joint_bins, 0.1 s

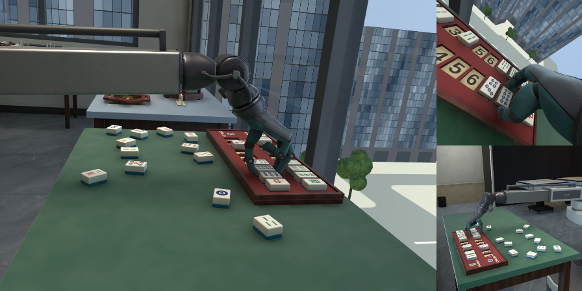R joints -13 93 299 0 -57 1, 913 207 38, -1 0 -100, 98 21 -1, 45, tips 15 15 122, 24 74 123, 7 74 123, -8 29 65, -17 31 56. Torso joints 499. Base. Camera 769 -570 306, 4 96 -28, 100 -2 9

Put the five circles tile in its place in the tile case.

128 130 123 128 126 128 162 128 129 128 128 128 128 128 128 128 127 129 132 129 127 130 128 128 128 128
